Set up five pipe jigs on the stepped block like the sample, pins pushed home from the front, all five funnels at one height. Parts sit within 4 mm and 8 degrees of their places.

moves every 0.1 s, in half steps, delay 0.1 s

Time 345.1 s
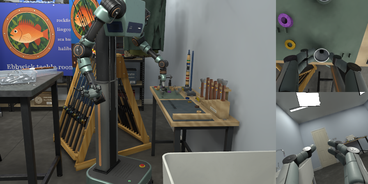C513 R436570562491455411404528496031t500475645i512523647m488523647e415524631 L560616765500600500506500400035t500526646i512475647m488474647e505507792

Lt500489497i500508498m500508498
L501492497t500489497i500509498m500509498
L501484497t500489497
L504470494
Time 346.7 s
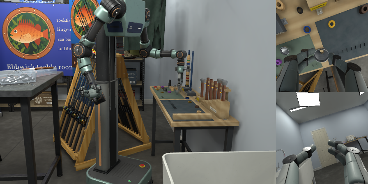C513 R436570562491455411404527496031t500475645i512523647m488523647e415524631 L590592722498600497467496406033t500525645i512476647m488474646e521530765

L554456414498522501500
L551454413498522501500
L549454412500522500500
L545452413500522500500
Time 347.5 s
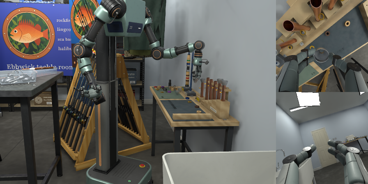C513 R436570562491455411404527496031t500475645i512523647m488523647e415524631 L613572683495600497438494422033t500525645i512476647m488474646e544532720

L555454416501524497500
L558460419502524495500
L560466429501524493500
L555476444501522493500
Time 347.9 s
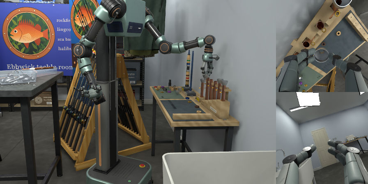C513 R436570562491455411404527496031t500475645i512523647m488523647e415524631 L625563665497600499424497435033t500525645i512476647m488474646e556520702

L548486459501518493500
L536496477500510496500
L520502492499504498500
L509502501
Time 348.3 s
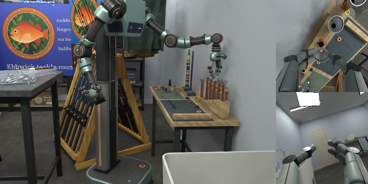C513 R436570562491455411404527496031t500475645i512523647m488523647e415524631 L635561657500600501417500444033t500525645i512476647m488474646e565508694

hold
hold
hold
hold
hold
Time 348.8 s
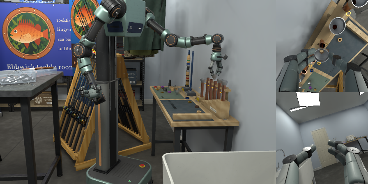C513 R436570562491455411404527496031t500475645i512523647m488523647e415524631 L636561657500600501417500444033t500525645i512476647m488474646e566507694

hold
L497498503
hold
L497496503
hold
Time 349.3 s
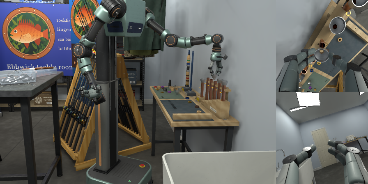C513 R436570562491455411404527496031t500475645i512523647m488523647e415524631 L636561657500600501417500444033t500525645i512476647m488474646e566507694

hold
hold
L501500497
L504502494
L508504488
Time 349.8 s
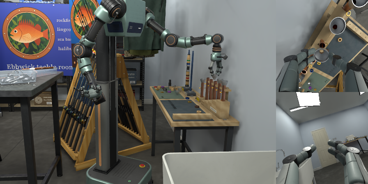C513 R436570562491455411404527496031t500475645i512523647m488523647e415524631 L636561656500600501417500444033t500525645i512476647m488474646e566507694

L507506484498500501500
L504508490
L500510496
L498510501500500500500
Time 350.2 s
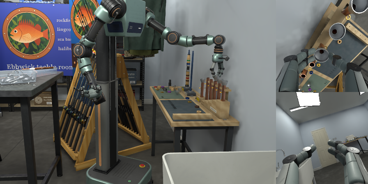C513 R436570562491455411404527496031t500475645i512523647m488523647e415524631 L638564654499600500417499444033t500525645i512476647m488474646e568502693

L498510501
L499508503
L499504503
hold
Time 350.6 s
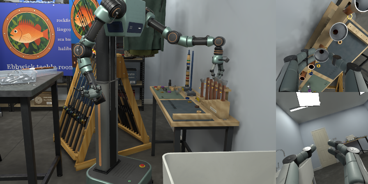C513 R436570562491455411404527496031t500475645i512523647m488523647e415524631 L638566654499600500417500444033t500525645i512476647m488474646e569502692

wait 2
Lt500495499i500504499m500505499
L498500501t500501500i500501500m500501500
Lt500501500i500498500m500498500
Lt500502500i500497500m500497500
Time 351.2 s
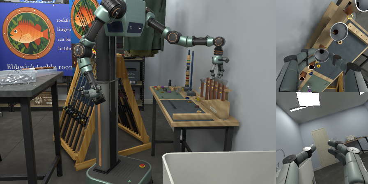C513 R436570562491455411404527496031t500475645i512523647m488523647e415524631 L638566654499600500417500444034t500525646i512476647m488474646e569502692

Lt500503500i500496500m500496500
Lt500508500i500493500m500493500
Lt500507500m500495500
L497498503m500497500
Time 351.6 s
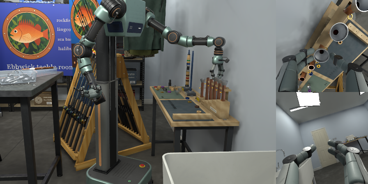C513 R436570562491455411404527496031t500475645i512523647m488523647e415524631 L638566654499600500417500444041t500529646i512472647m488470647e569501692

hold
hold
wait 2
L498494501
L498488501
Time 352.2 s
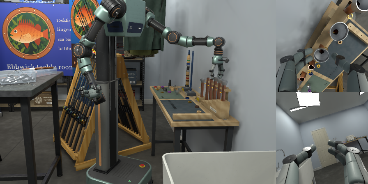C513 R436570562491455411404527496031t500475645i512523647m488523647e415524631 L638566654499600500417499444050t500534646i512467647m488467647e569502693

L498480505
L494470513500496500500
L488470530500490500500
L482484552500484500500
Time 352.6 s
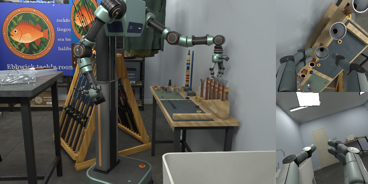C513 R436570562491455411404527496031t500475645i512523647m488523647e415524631 L638562655499600500418500443050t500534646i512467647m488467647e568503693

L474498571503478501500
L466506582503474501500
L459512587502474499500
L451518593504474499500
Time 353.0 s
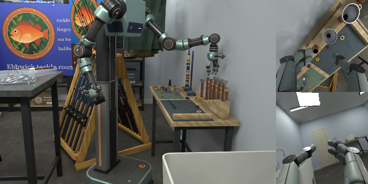C513 R436570562491455411404527496031t500475645i512523647m488523647e415524631 L633561668499600501428500431050t500534646i512467647m488467647e562515702

L449520594503474497500
L448524592503472497500
L446532592501472497500
L448538592500472496500
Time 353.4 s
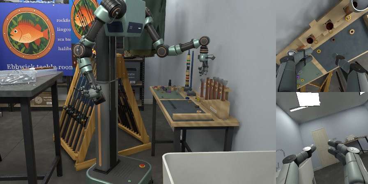C513 R436570562491455411404527496031t500475645i512523647m488523647e415524631 L622566689502600503443503418050t500534646i512467647m488467647e551528718

L450544591500472496500
L452550590501472497500
L457552586499470498500
L460552583499470498500
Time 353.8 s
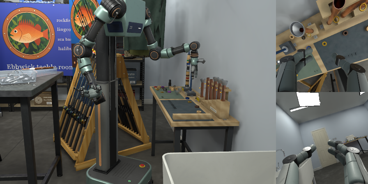C513 R436570562491455411404527496031t500475645i512523647m488523647e415524631 L611576709504600504463505407050t500534646i512467647m488467647e538533741

L459554587500470500500
L461554586499468503500
L464554588499468503500
L467556591499468503500
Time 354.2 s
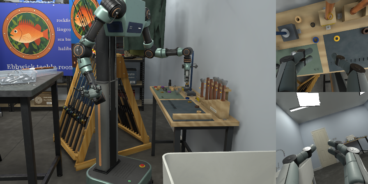C513 R436570562491455411404527496031t500475645i512523647m488523647e415524631 L602588728503600504486504401050t500534646i512467647m488467647e530529761

L470552592497468503500
L474548592497468503500
L478546597496468501500
L484540595496468500500
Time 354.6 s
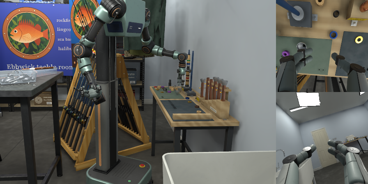C513 R436570562491455411404527496031t500475645i512523647m488523647e415524631 L596600749499600503510503401050t500534646i512467647m488467647e526521777

L489528580497474499500
L494516556499482498500
L497506531499488498500
L498500512
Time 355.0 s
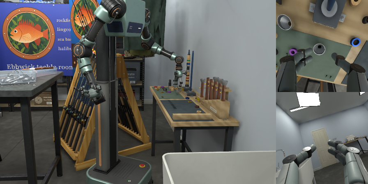C513 R436570562491455411404527496031t500475645i512523647m488523647e415524631 L594607766500600500530500405050t500534646i512467647m488467647e525513785

hold
hold
hold
hold
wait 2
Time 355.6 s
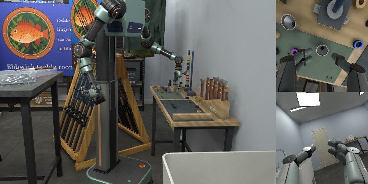C513 R436570562491455411404527496031t500475645i512523647m488523647e415524631 L593607768500600500532500405050t500534646i512467647m488467647e525512786

L500500496
L500500494
L499498496
hold
hold
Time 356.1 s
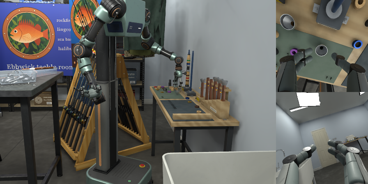C513 R436570562491455411404527496031t500475645i512523647m488523647e415524631 L594608767500600500532500405050t500534646i512467647m488467647e525513786

L499504498
L499512498
L499522496
L499528498
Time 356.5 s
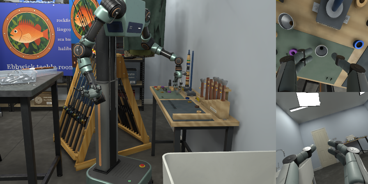C513 R436570562491455411404527496031t500475645i512523647m488523647e415524631 L593610767500600500532500405050t500534646i512467647m488467647e525514785

L499528498
L497524499
L499514498
L500508500
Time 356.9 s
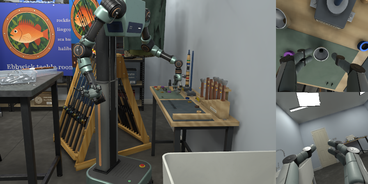C513 R436570562491455411404527496031t500475645i512523647m488523647e415524631 L593616767500600500532500405050t500534646i512467647m488467647e525519780

hold
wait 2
Lt500495500i500505500m500505500
L499498498501500502500
Lt500495500i500505500m500505500
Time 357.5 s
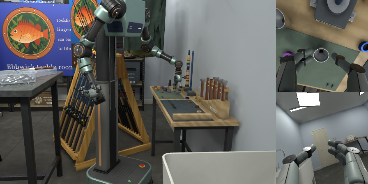C513 R436570562491455411404527496031t500475645i512523647m488523647e415524631 L593616767500600500532500405046t500532646i512469647m488469647e525519779

Lt500495500i500505500m500505500
Lt500495500i500505500m500505500
Lt500495500i500505500m500505500
Lt500499500i500505500m500505500
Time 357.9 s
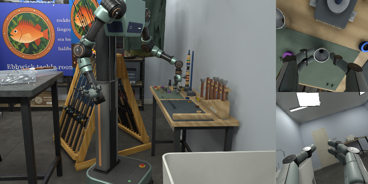C513 R436570562491455411404527496031t500475645i512523647m488523647e415524631 L593616767499600500532500405037t500527646i512474647m488474647e525519779

Lt500497499i500502499m500502499
Lt500492497i500505498m500505498
Lt500487496i500507498m500507498
L500496500m500508498
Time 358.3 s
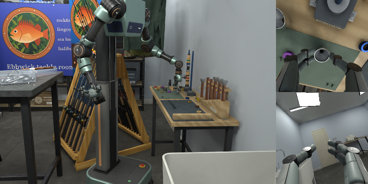C513 R436570562491455411404527496031t500475645i512523647m488523647e415524631 L593616767499600500532500405034t500526645i512476646m488475646e525519779

L500490500i500508498
L499476498500502500500m500509498
L501460491
L501450476500510500500
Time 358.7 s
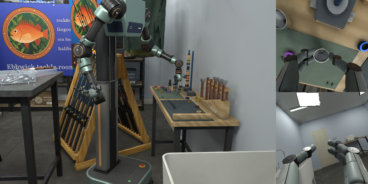C513 R436570562491455411404527496031t500475645i512523647m488523647e415524631 L593614767499600500531500405033t500525645i512476647m488475646e525518781

L503448449500520500500
L510448427498528501500
L518448415498532501500
L525446411497536499500
